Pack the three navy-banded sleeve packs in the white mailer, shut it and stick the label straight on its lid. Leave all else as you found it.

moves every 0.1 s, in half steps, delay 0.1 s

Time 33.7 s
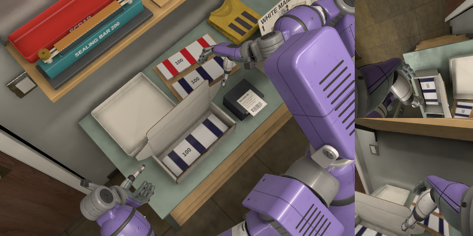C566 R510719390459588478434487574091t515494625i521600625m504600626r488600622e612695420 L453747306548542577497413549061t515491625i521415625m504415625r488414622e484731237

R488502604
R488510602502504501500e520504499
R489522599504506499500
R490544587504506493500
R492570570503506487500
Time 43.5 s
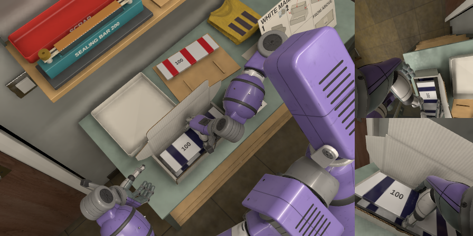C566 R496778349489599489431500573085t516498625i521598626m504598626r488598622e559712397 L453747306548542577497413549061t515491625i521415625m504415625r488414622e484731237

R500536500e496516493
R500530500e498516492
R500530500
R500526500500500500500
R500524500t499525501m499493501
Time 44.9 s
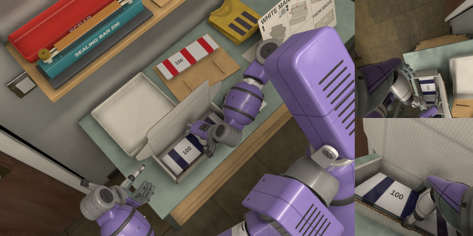C566 R496789349489599489431500573087t515496625i521599626m503598626r488598622e559718395 L453747306548542577497413549061t515491625i521415625m504415625r488414622e484731237

R500496500i500501500
R500484500
R500468500
R500454500500502498500e498470507
R502444500496504499500t500498500m500502500r500503500e498464509
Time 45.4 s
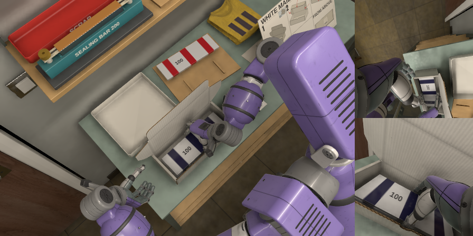C566 R496784349489599489431500573089t515495625i521599626m503599626r488599622e559715396 L453747306548542577497413549061t515491625i521415625m504415625r488414622e484731237

R508444500489510497500t500497499i500502499m501503499r500504500
R515450501481516496500t500497499i500503499
R516458500476520495500
R519464502476522494500
R518468500476524494500t500499500
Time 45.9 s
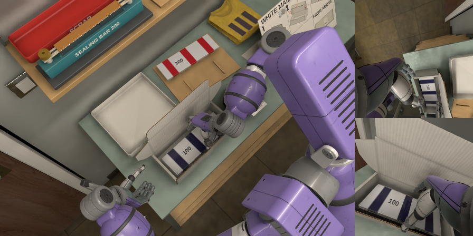C566 R499771349489597476442513580094t515492624i521599626m504602625r488603622e563711401 L453747306548542577497413549061t515491625i521415625m504415625r488414622e484731237

R518470500476522494500t500499500
R518468500474522494500e521494518
R519468502474522494500i500503499
R518468500476522494500
R518470500476522494500
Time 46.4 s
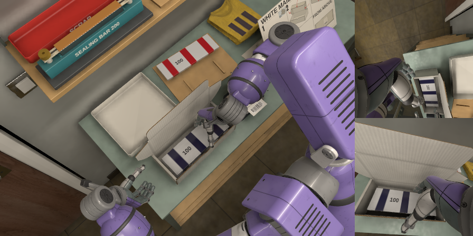C566 R504762348487589457461536585095t515491624i521600626m504602625r488603622e569710406 L453747306548542577497413549061t515491625i521415625m504415625r488414622e484731237

R516474500478520495500
R515478501480516495500
R511482502485512496500
R508488500489508498500
R504494499496504499500
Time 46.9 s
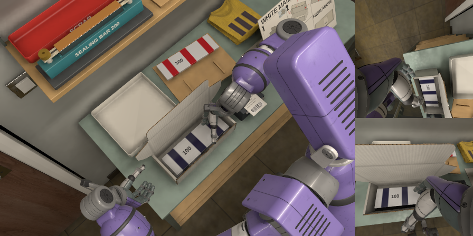C566 R508755348483581444476552582095t515491624i521600626m504602625r488603622e573711408 L453747306548542577497413549061t515491625i521415625m504415625r488414622e484731237

hold
hold
hold
hold
B498503499
B495510497
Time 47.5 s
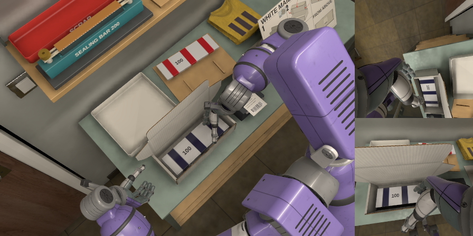C566 R508755348483580443477553582095t515491624i521600626m504602625r488603622e573711408 L453747306548542577497413549061t515491625i521415625m504415625r488414622e484731237

B492517494
B490524492
B487529491
B486532490
B485533489
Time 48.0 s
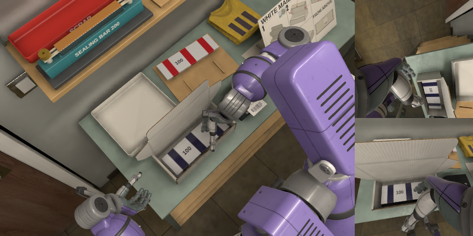C566 R505755338482580444479553582095t515491624i521600626m504602625r488603622e572711395 L450747297550542576498413549061t515491625i521415625m504415625r488414622e478731227

B485534488
B485533488
B486531489
B488526491
B491521493
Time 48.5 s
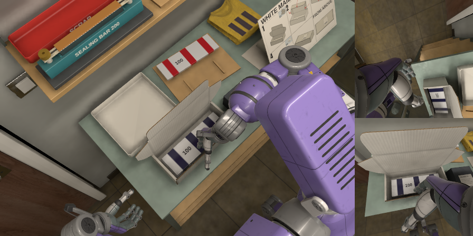C566 R501755323479581445482553583095t515491624i521600626m504602625r488603622e571711378 L444747285553542574500413549061t515491625i521415625m504415625r488414622e470731214

B494514495
B497507498
hold
hold
hold
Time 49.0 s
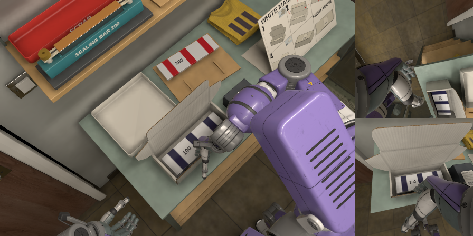C566 R500755319479581445483553583095t515491624i521600626m504602625r488603622e570711374 L442747281554542573501413549061t515491625i521415625m504415625r488414622e468731211

hold
R500500500t500501500i500504499
R504498509496504499500t500507500i500498499m500494500r500495500 L501500504
R510496522491510498500t500512500i500492500m500489500r500489500 L503498512500498498500e496492501
R515494536487516497500t500512500i500489500m500488500r500489500 L504498516e494488501
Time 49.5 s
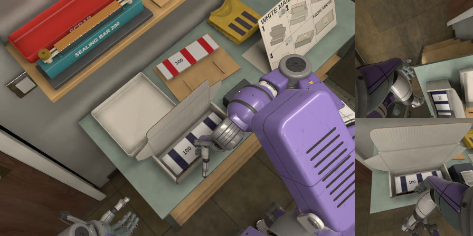C566 R500754320478580444485554583087t515496624i520598626m504599625r488600622e572711375 L442747282554542573501413549061t515491625i521415625m504415625r488414622e467730211

R522492546483520496500t500510500i501490500m500489500r500489500 L504498517499498496500e495490503
R525490554481524496500i501497500m500495500r500496500 L507498521501496496500e494494508
R527490559478526495500i500497500m500496500r500496500 L506496525501496496500e494496510
R527490559476528494500t500503500i500499500m500499500r500497500 L509496529499496494500e491492513
R527490561476528494500t500511500i500494500m500497500 L509496535499496494500e491488513
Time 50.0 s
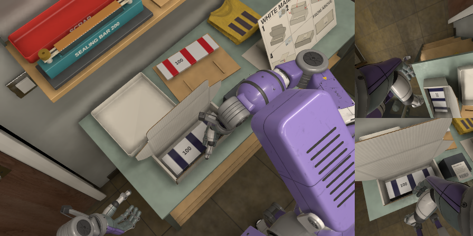C566 R506752333468570436504568573063t515508624i521588626m504586625r488587622e588712380 L444746288553540575496413549061t515491625i521415625m504415625r488414622e465728213

R527488561478528495500t499500500i500498500m500499500 L509496537501494494500e491488514
R527488561478528495500t500497500 L509494537501494494500e491488514
R527490559478526495500 L509496537501494494500e490488517
R527490561476528495500 L509496539500494492500e490488519
R527490561476528495500 L512494540500494492500e489488521
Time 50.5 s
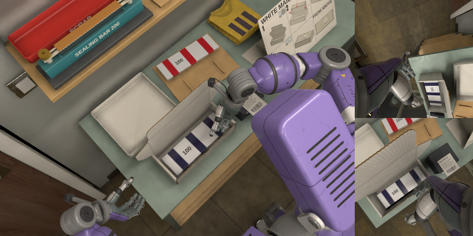C566 R513748349454558433524581553060t515509625i521585626m504585625r488585622e603712382 L446745298552537577488414549061t515491625i521415625m504415625r488414622e463725218

R529490559476528495500 L512496540499494494500e491490521
R528490557478526495500 L509496537499494494500e491490521
R529488559478528493500 L509494537501494494500e494496524
R529490559476528494500 L509496539500494492500e494504528
R526488557478526495500 L509496539500494492500
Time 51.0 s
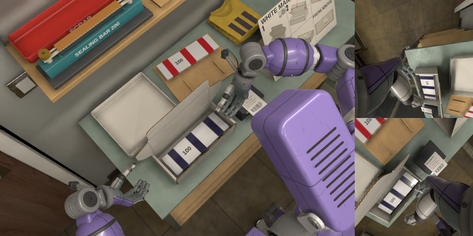C566 R520745366439546435539588526061t515509625i521585626m504585625r488585622e613711381 L449743308550534580480415549061t515491625i521415625m504415625r488414622e461724224

R524490558478526495500 L509496539501494494500
R521488554476528495500 L511494538501496494500
R516492550476528495500 L511496536501496494500
R507494544478528495500 L508496533499494494500
R496496536478528493500 L507496529499494494500
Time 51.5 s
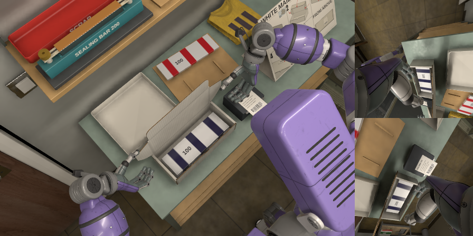C566 R525742380425536444546589496061t515509625i521585626m504585625r488585622e618711381 L452742319549531582472417548061t515491625i521415625m504415625r488414622e460725232

R489498530478526495500 L506496525
R483498523478524495500 L505498521501498496500
R482500519483522496500 L505498519
R484500512487518497500 L503500514500498498500
R487500507491512498500 L502498510
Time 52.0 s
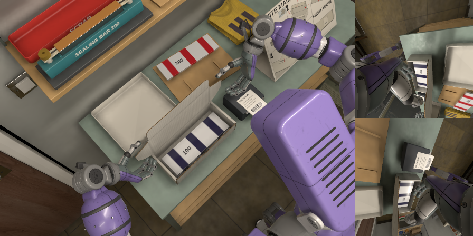C566 R521741388416530456546583469061t515509625i521585626m504585625r488585622e614712381 L453741325547529583468418547061t515491625i521415625m504415625r488414622e460726237

R494500501496506499500
R498500500
hold
hold
R492502502499494502500 L498502507501504498500
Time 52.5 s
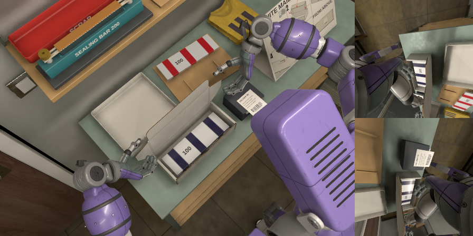C566 R519741388414530458545582464061t515509625i521585626m504585625r488585622e614713381 L453741326547530583468418548061t515491625i521415625m504415625r488414622e460726237

R483504504495488505500 L494504516505510495500
R469504508494480508500 L490506525506520492500
R460504504492476508500 L493506532508524490500e501484562
R454504490492476508500 L509504539508524492500e502480557
R457504475494478508500 L524502539509520494500e504488549
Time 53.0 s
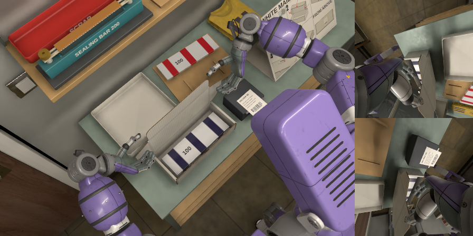C566 R511742388421521442546582467061t515509625i521585626m504585625r488585622e599714381 L453742332562521575470418548061t515491625i521415625m504415625r488414622e460723250

R462502470498482509500 L531502536510518498500
R469502473503486512500 L527502528511514502500
R481504482513492518500 L518502516517508510500
R496506491520496522500 L509504502523504519500
R510504489525500525500e559504504 L510506489527500524500
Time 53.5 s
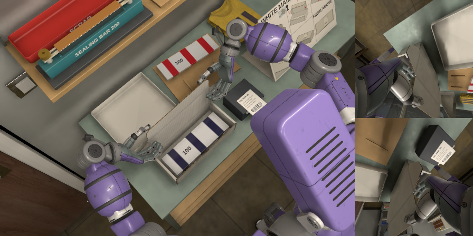C566 R505742382426515434538590478061t515509625i521585626m504585625r488585622e595717380 L459742338570515570480410539061t515491625i521415625m504415625r488414622e461725252

R519504483527500526500 L516504482529500526500
R521504478527500526500 L521504476529498526500
R523504478527502526500 L521504476529498526500
R521504478527502526500t499500500 L519506477527498526500e513526433
R520506479527502526500 L520506479527498526500
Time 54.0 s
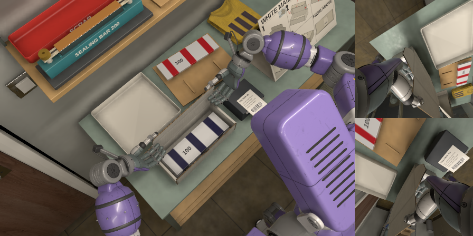C566 R510743377422513439515599502061t516509625i521585626m504585625r488585622e614718380 L464744333565513575504401514061t516491625i521415625m504415625r488414622e463732234

R517506484527502526500 L517506484528498524500t499500500
R512508489527504526500 L512508489528496524500
R510510491527504526500 L508510490529496526500
R508512492527504526500t497500500i501499500 L506512492529498526500i501500500
R506514492527504528500 L506514492529498526500t497499499
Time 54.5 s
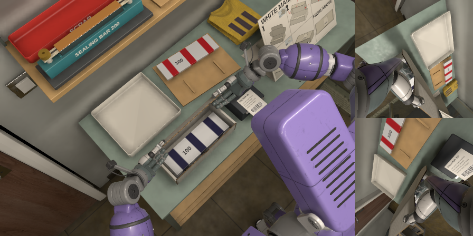C566 R513745373418508444491596527062t518508625i520584626m504585625r488585622e628719376 L467746330560508579527404489061t517492625i520416625m504415625r488414622e467736219

R507516494527502528500t495501499i502500499 L505516495529498526500t496499499i502499500
R505520495527502528500t495502499 L505520495529498526500i502498500
R503524497527502528500i502503500 L503524497528498524500t495499500i502497500
R500528500525502525500t494502500 L500528500526498522500i502496500
R497532505519504520500i502505500 L495532503523496517500t495498500i502495500
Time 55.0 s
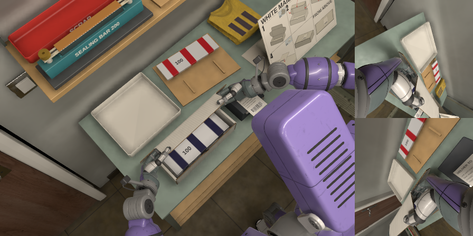C566 R514750372415500447469582549060t516508624i521582625m504585625r488585622e636722372 L469750328558501582548419467060t517492624i521418625m504415625r488414622e474740209

R492538510510504514500t494502500i502505500 L490538511514496507500t495498500
R487546513501504506500t495503500i501506500 L487544513506496499500t495498500i502494500
R487548513493504498500 L487546513498496492500t495497500
R490546511486506491500e482514502 L490546511491496488500i501495500
R493536506485506489500t496504500e484506504 L494534508488496486500
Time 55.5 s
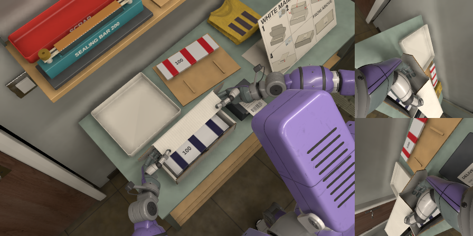C566 R512759374413497450468581550063t514507624i522586625m504585625r488585622e634727371 L466760331555497584548419466063t513493624i522415626m504415625r488414622e477746211

R497520503487504491500t497505500e490504502 L497518503491496488500t498496500
R504492499498500499500t501505500i499498500m500499500r500496500e505488503 L501490496497498497500t501495500i499501500m500501500r500505500
R511464495505498503500t503511500i499494500m500497500r500495500e517478502 L503464489503502503500t503490500i499506500m500503500r500506500
R516450500499500496500t503516499i499490500m500495499 L502450483498502499500t503485499i499510499m500504499
R520452505489500488500t501499500i499500500m500502500r500503500 L495452481487500491500t501502500i499500500m500498500r500496500
